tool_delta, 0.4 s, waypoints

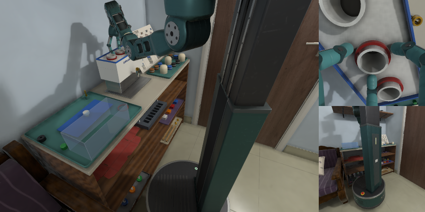R -251 345 1018, 0 100 0, 21 0 -98, 67, tips 0 -41 153, 36 21 153, -36 21 153. Base. Camera 1362, -1 61 79, 100 2 0

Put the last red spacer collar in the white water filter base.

R498507475500500500501t500500500i500500500m500500500 B500500500
